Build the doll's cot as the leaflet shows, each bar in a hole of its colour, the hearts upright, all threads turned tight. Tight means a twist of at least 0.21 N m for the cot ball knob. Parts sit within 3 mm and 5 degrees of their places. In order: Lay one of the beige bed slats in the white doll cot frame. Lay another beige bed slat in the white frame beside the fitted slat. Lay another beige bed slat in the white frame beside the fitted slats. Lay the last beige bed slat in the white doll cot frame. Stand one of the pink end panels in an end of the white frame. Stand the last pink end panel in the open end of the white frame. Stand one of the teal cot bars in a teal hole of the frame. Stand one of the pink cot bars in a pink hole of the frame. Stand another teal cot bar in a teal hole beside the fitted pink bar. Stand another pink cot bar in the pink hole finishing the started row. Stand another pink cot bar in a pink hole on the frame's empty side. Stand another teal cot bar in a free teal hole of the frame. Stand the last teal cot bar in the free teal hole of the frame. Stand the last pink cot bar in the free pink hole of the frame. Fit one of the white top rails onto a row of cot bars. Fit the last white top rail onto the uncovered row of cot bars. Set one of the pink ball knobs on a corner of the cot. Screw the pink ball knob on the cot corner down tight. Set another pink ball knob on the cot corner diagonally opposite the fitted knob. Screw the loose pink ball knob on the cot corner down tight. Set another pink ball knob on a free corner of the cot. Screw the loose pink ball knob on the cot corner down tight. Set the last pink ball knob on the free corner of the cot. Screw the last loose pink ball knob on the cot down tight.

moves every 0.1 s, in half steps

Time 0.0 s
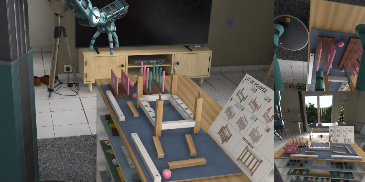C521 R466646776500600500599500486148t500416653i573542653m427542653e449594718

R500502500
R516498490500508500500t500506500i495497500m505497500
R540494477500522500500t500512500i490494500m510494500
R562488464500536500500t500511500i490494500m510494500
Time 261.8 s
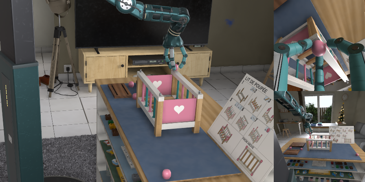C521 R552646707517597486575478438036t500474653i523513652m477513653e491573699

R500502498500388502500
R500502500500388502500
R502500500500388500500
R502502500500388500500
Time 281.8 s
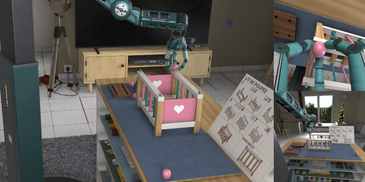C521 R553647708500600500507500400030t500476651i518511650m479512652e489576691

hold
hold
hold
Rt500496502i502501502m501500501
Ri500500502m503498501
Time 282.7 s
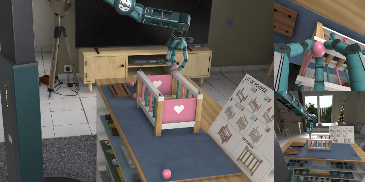C521 R553647708500600500514500401024t500478652i516509651m483510651e491573691

R502502500500502500500t500517492i479488487m522487486
R500500500500514500500t500516493i481489489m520488488
R500500500500530500500t500517491i480489487m522487486
R500500500500546500500t500518491i479488487
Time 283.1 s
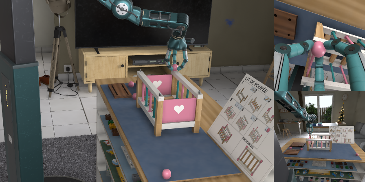C521 R552647708500600500499500400023t500478651i516509651m483510651e488578691

R500500500500554500500t500520490i476487484m525486483
R500500500500558500500t500521489i475486482m527485481
R500500500500558500500
R502500500500560498500i475486483m527485482
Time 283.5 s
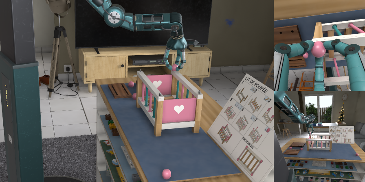C521 R552648708499600500457500410023t500479651i516509650m483510651e480587692

R502500500500560498500
R502500500500560500500
R500502500500560500500
R500502500500560500500
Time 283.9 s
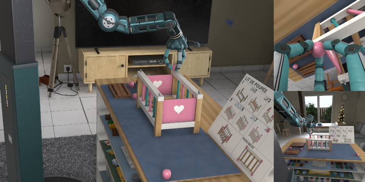C521 R553647707500600500423500436022t500477651i514508650m483510651e474593694

R498502502500560500500
R499502504500560500500t500523488i479488486m527485482
R501502506500558500500
R501502506498538500500i481490487m526485482
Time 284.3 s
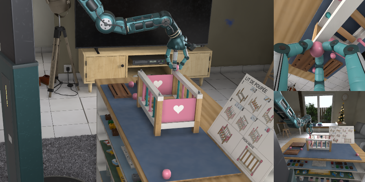C521 R553647708500600501404500472023t500477651i514508650m483510651e470595696

R500502502498516500500
Ri477487485
hold
hold
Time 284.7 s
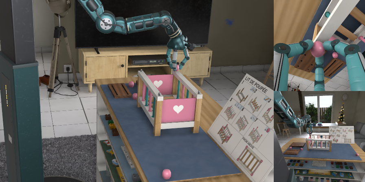C521 R553647708500600500403500474023t500477651i515509650m483510651e470595697

hold
Rt500513494i487493493m515491492
Rt500501500i498499500m502499500
R498502500t500499500i501500500m499500500
Rt500499500i501501500m499501500
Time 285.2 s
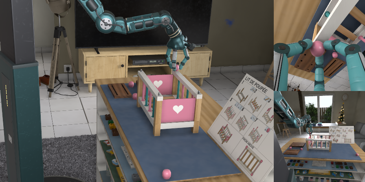C521 R553647708500600500403500475027t500474652i517510651m482510652e470595697

Rt500499499i501501499m498501499
Rt500499499i502501499
Rt500493500i509505501m492504501
Rt500493501
Rt500496501i507504502m493504501
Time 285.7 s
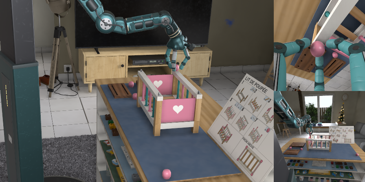C521 R553647708500600500403500475040t500469652i523513651m476514652e470596697

Ri504502501
R500492500500500498500t500501500
R500474500501500494500
R494460510501492496500
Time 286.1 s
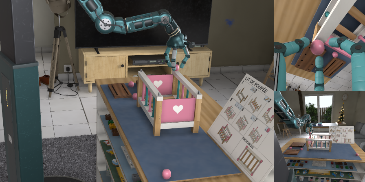C521 R553645708502600500403502475046t500468652i527515652m473516652e469596697

R483452524500474502500
R466464532499458506500
R445494528499450504500
R427524520500448502500
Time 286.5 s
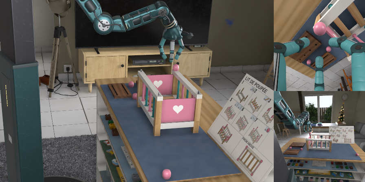C521 R545638713500600500413500450046t500468652i527515652m473516652e466598697

R417540514500446500500
R412546509500446500500
R412550509500446502500
R419556512500450502500
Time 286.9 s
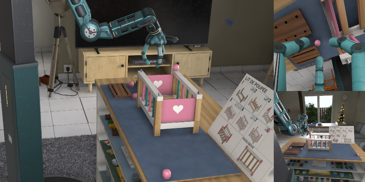C521 R526647716501600500441500420046t500468652i527515652m473516652e452606695

R427566514500456502500
R437576514500464502500
R450586513500474502500
R462592514500482500500
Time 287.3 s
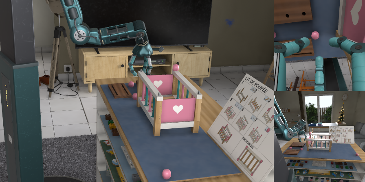C521 R513660718500600500463500407046t500468652i527515652m473516652e441609695

R468592515500486500500
R478580513500488500500
R487562507
R495540503
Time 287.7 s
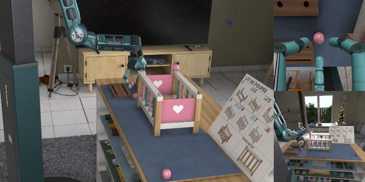C521 R507679721500600499473499404046t500468652i527515652m473516652e439610695

R498520500502500500500
R500508500
hold
hold
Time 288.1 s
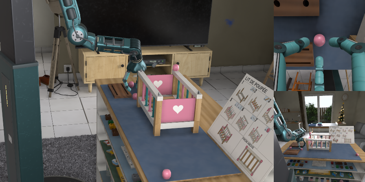C521 R507682722500600500473500404046t500468652i527515652m473516652e439610695

hold
hold
hold
R498502500
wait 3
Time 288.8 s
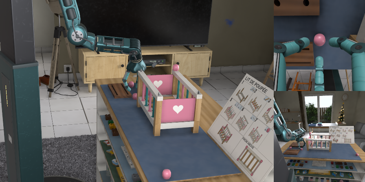C521 R507682722500600500473500404046t500468652i527515652m473516652e438610695

R502524500
R502544500
R502550500
R502542502
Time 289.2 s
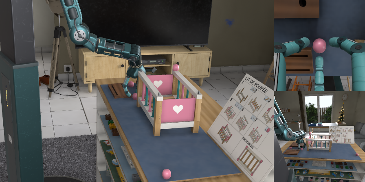C521 R507690722500600500473500404046t500468652i527515652m473516652e441609695

R502526500
R500510500
hold
hold
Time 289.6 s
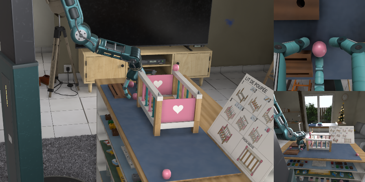C521 R507692722500600500473500404046t500468652i527515652m473516652e442609696

Rt500502500i498499500m502499500
Rt500508500i494496500m507496500
Rt500512500i490495500m510494500
Rt500503500i498499500m502499500
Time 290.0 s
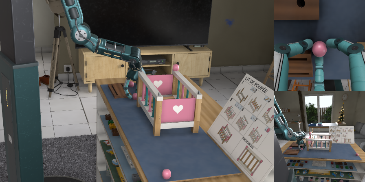C521 R507692722500600500473500404030t500477652i520512652m480512652e442609696

Rt500504498i494497498m506497498
Rt500502500i499499500m502499500
Rt500504501i497498501m503498501
Rt500499500i499500500m501500500
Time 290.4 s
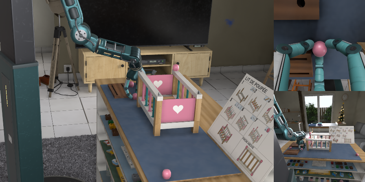C521 R507691722500600500473500404027t500479653i519511653m481511653e442609696

Rt500503498i494496497m506497497
Rt500507496i489494494m511494494
R500502500t500509496i488493494m512493494
R500488500
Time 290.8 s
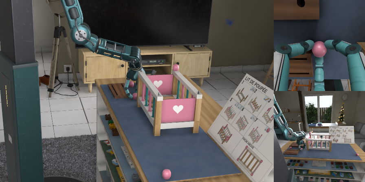C521 R507691722500600500473500404025t500479651i518510651m482510651e442609696

R500474500
R500470500
R500474500
R502484500
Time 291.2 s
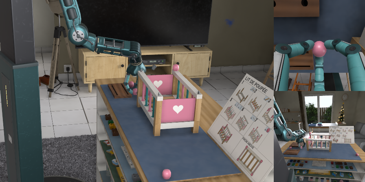C521 R507684722500600500473500404024t500479651i517510651m483510651e439610695

hold
R500500500
R500502502
hold
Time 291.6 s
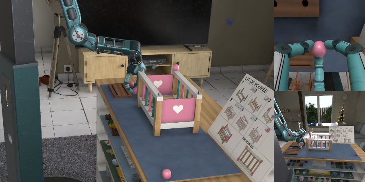C521 R507684722500600500473500404024t500479651i517510651m483510651e439610695

hold
R502488500
R502476500
R500482498
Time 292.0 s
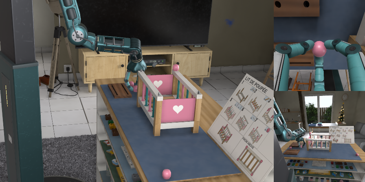C521 R507681722500600500473500404024t500479651i517510651m483510651e439610695

hold
hold
hold
B500500501
B500500511
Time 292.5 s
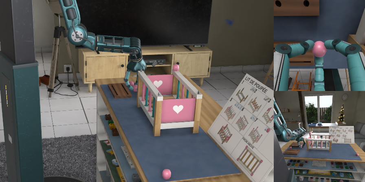C521 R507680722500600500473500404024t500479651i517510651m483510651e438610695

B500500526
R498502502 B500500537
B500500535
B500500521
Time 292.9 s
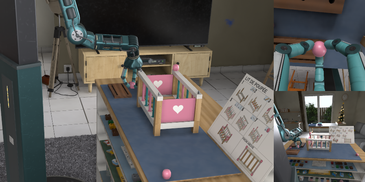C521 R503680731500600500482500402024t500479651i517510651m483510651e437610698

R502502500
hold
hold
hold
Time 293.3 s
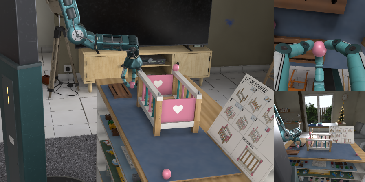C521 R502680732500600500483500401024t500479651i517510651m483510651e437610699

hold
hold
R503486493500480492500
R506470482501458485500
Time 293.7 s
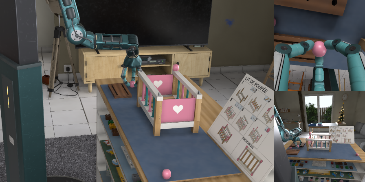C521 R503678731504600500493501400024t500479651i517510651m483510651e436610698

R509462477500448482500
R509460477498446482500
R508460480496446480500
R508460480494446481500
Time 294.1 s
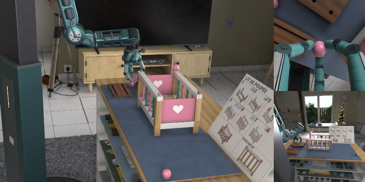C521 R505669726518598503533497406024t500479651i517510651m483510651e435610697

R510460479491446479500
R509460477491448477500i490493495m510493495
R507462478488448474500
R507462478487448468500
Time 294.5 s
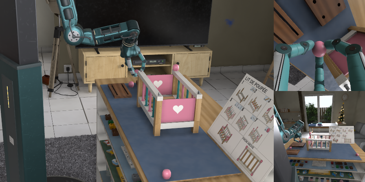C521 R507660722532595506562484423024t500479651i517510651m483510651e434611696

R507462478486450464500i490493495m510493495
R507462478483452461500i490493495m510493495
R508462480479454460500i490493495m510493495
R508462480475456460500i490493495m510493495
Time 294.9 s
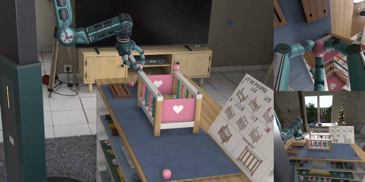C521 R510650717558581511577451458024t500479651i517510651m483510651e427612695

R508460480470456466500i490493495m510493495
R510460479467458472500i490493495m510493495
R511464477466460475500i490493495m510493495
R514468472464462475500i490493495m510493495
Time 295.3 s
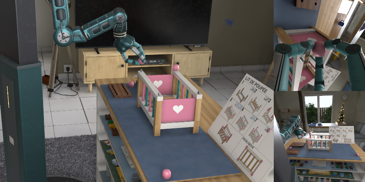C521 R512641712570570513571430496024t500479651i517510651m483510651e423612695

R526476458461462482500i490493495m510493495
R535486443457462491500i490493495m510493495
R536496429455462500500i490493495m510493495
R531502417454462506500i490493495m510493495
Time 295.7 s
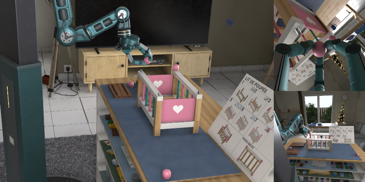C521 R519638698570570512562432539024t500479651i517510651m483510651e427612695

R520506412454462514500i490493495m510493495
R509508410456460522500i491493495m510492495
R496508407458460532500i491493495m510492495
R485506405459462538500i491492495m510492495
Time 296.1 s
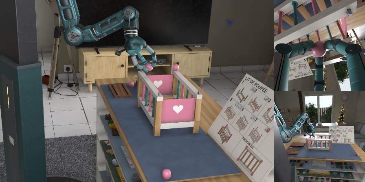C521 R519639678552585506554461574024t500479651i517510651m483510651e437610693

R475504403462464541500i491492495m510492495
R467504405466466540500i491492495m510492495
R470502410469464535500i491492495m510492495
R481500420474460532500i491492495m510492495
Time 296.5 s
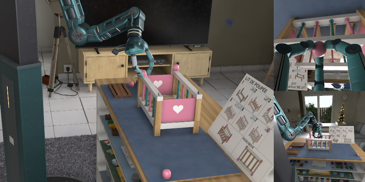C521 R512639657527596494537495593024t500479651i517510651m483510651e443608689

R500502434481452525500i491492495m510492495
R521502444486446519500i491492495m510492495
R530502450491446516500i491492495m510492495
R533502454495444513500i491492495m510492495
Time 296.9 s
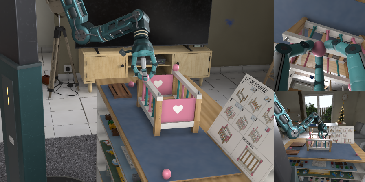C521 R515639646515599494503506600024t500479651i517510651m483510651e447607685

R531502456496444511500i491492495m510492495
R531502454496444511500i491492495m510492495
R531502454498442511500i491492495m510492495
R533502454501442512500i491492495m510492495
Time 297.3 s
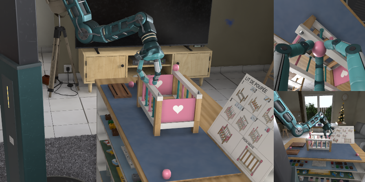C521 R523639635507600498456505589024t500479651i517510651m483510652e453604679

R533500454500442510500i491492495m510492495
R531502456500446508500i491492495m510492495
R521512467501460506500i491492495m510492495
R512520479501474504500i491492495m510492495
